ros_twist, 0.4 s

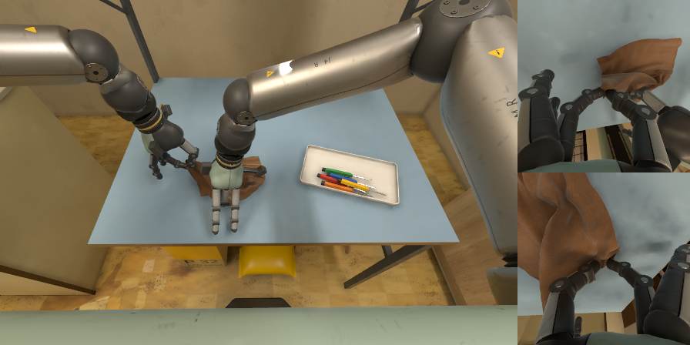R 435 102 20, -10 26 -96, -98 -20 4, 8, tips 0 -14 145, 23 101 131, 0 12 146, -23 102 129. L 501 189 78, 0 -24 -97, 0 -97 24, 0, tips 0 11 145, 23 -78 145, 0 -5 147, -23 -77 145. Base. Camera 127 1 573, 57 -1 -82, -1 -100 0

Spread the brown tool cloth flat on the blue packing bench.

right_twist: {linear: {x: -0.012, y: -0.001, z: -0.003}, angular: {x: 0.00, y: 0.00, z: 0.00}}
right_gripper: {position: 0.008}
right_thumb: {thumb_x: 0.000, thumb_y: 0.000, thumb_z: 0.000}
right_index: {index_x: 0.000, index_y: 0.000, index_z: 0.000}
right_middle: {middle_x: 0.000, middle_y: 0.000, middle_z: 0.000}
right_ring: {ring_x: 0.000, ring_y: 0.000, ring_z: 0.000}
left_twist: {linear: {x: 0.000, y: 0.000, z: 0.000}, angular: {x: 0.00, y: 0.00, z: 0.00}}
left_gripper: {position: 0.000}
left_thumb: {thumb_x: 0.000, thumb_y: 0.000, thumb_z: 0.000}
left_index: {index_x: 0.000, index_y: 0.000, index_z: 0.000}
left_middle: {middle_x: 0.000, middle_y: 0.000, middle_z: 0.000}
left_ring: {ring_x: 0.000, ring_y: 0.000, ring_z: 0.000}
cmd_vel: {linear: {x: 0.000, y: 0.000}, angular: {z: 0.000}}
